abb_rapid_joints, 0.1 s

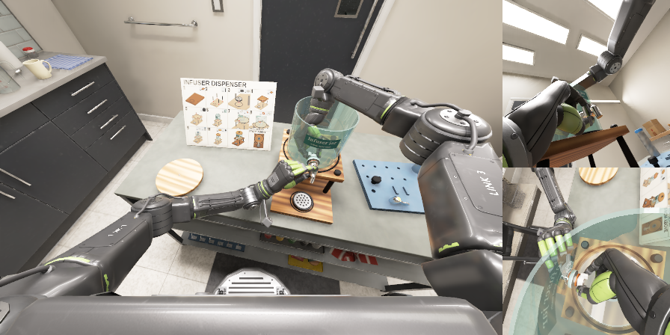R joints 89 27 -95 56 114 -102 -25, 481 -205 181, -67 -34 -66, 20 78 -60, 10, tips 16 28 124, 15 60 126, 7 45 62, -10 43 56, -22 42 51. L joints 46 10 -91 73 46 56 4, 417 -188 175, 28 -96 0, 1 0 -100, 6, tips 15 -33 124, 15 -62 126, 6 -46 61, -10 -43 55, -22 -42 50. Torso joints 457. Base. Head 0 52. Camera 99 -1 599, 62 0 -78, 0 -100 0
T_ROB_R: MoveAbsJ [89.3,27.4,-94.6,55.5,114.3,-101.5,-25.0], vmax, fine, tool0;
T_ROB_R: g_MoveTo 10.3;
T_ROB_R: Set_thumb [16.1,27.5,124.4];
T_ROB_R: Set_index [15.4,60.2,125.8];
T_ROB_R: Set_middle [6.6,45.4,62.2];
T_ROB_R: Set_ring [-10.2,42.9,56.0];
T_ROB_R: Set_little [-21.8,41.6,50.7];
T_ROB_L: MoveAbsJ [46.4,10.2,-90.5,73.3,45.7,55.9,3.6], vmax, fine, tool0;
T_ROB_L: g_MoveTo 6.3;
T_ROB_L: Set_thumb [14.7,-32.8,123.9];
T_ROB_L: Set_index [15.2,-62.4,125.7];
T_ROB_L: Set_middle [6.5,-45.7,61.5];
T_ROB_L: Set_ring [-10.0,-43.3,55.2];
T_ROB_L: Set_little [-22.2,-42.2,50.1];
Set_torso [457.0];
Set_base [0.0,0.0,0.0];
Set_head [0.0,51.5];

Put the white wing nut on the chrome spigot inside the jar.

T_ROB_R: MoveAbsJ [89.3,27.3,-94.6,55.1,114.3,-101.6,-25.2], vmax, fine, tool0;
T_ROB_R: g_MoveTo 0.0;
T_ROB_R: Set_thumb [16.6,35.5,122.5];
T_ROB_R: Set_index [16.9,52.7,123.8];
T_ROB_R: Set_middle [6.5,45.4,62.1];
T_ROB_R: Set_ring [-10.5,42.4,55.9];
T_ROB_R: Set_little [-21.0,40.8,51.1];
T_ROB_L: MoveAbsJ [46.5,10.2,-90.6,73.2,45.7,55.9,3.8], vmax, fine, tool0;
T_ROB_L: g_MoveTo 0.0;
T_ROB_L: Set_thumb [14.8,-48.7,118.1];
T_ROB_L: Set_index [19.8,-36.6,115.2];
T_ROB_L: Set_middle [6.4,-45.8,61.4];
T_ROB_L: Set_ring [-10.2,-43.4,55.1];
T_ROB_L: Set_little [-21.7,-42.1,50.0];
